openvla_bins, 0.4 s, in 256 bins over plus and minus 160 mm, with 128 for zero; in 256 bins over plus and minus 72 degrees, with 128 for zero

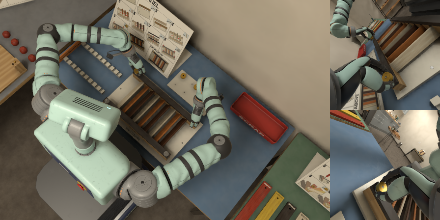R 137 49 1465, -5 32 95, -39 87 -31, 20, tips 13 22 104, 20 56 105, 5 54 105. L -134 -186 1531, -6 31 95, -80 -59 14, 20, tips 14 -23 104, 20 -56 105, 6 -56 104. Base. Camera 2305, 5 -32 -95

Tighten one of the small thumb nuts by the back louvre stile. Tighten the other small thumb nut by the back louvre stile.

128 127 128 124 154 203 20 127 123 129 129 131 128 128 130 129 128 129 128 123 154 203 17 128 135 131 129 124 129 128 124 129 128 128 128
